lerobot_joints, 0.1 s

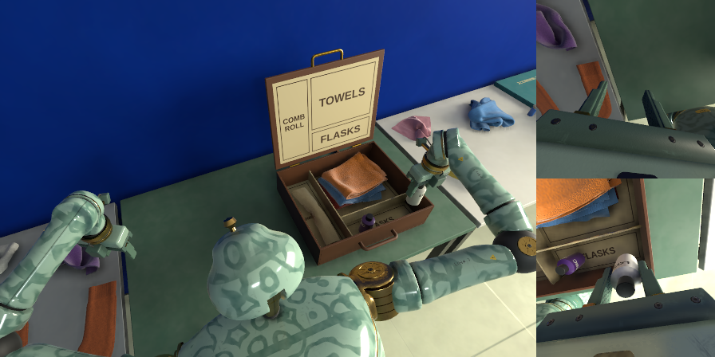R joints 72 112 -42 103 -114 118 -41, 363 -579 157, 8 1 -100, -1 -100 -1, 41. L joints 134 62 -85 113 160 -137 77, 479 294 215, 10 0 -100, -49 -87 -5, 59. Torso joints 156. Base. Camera -31 49 924, 62 -22 -75, -38 -92 -5
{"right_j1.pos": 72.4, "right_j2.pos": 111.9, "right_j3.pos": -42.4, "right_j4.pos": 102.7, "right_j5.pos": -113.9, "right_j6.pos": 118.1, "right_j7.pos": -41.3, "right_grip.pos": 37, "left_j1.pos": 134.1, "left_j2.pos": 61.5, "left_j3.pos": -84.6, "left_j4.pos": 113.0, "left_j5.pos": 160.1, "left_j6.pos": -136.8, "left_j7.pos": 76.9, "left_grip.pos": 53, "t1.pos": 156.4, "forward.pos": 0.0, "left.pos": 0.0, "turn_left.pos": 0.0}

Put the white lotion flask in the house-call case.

{"right_j1.pos": 59.8, "right_j2.pos": 117.4, "right_j3.pos": -40.2, "right_j4.pos": 109.9, "right_j5.pos": -99.2, "right_j6.pos": 98.6, "right_j7.pos": -28.3, "right_grip.pos": 28, "left_j1.pos": 133.9, "left_j2.pos": 61.1, "left_j3.pos": -84.7, "left_j4.pos": 112.9, "left_j5.pos": 160.0, "left_j6.pos": -136.6, "left_j7.pos": 77.1, "left_grip.pos": 53, "t1.pos": 157.1, "forward.pos": -0.3, "left.pos": 0.2, "turn_left.pos": 0.1}
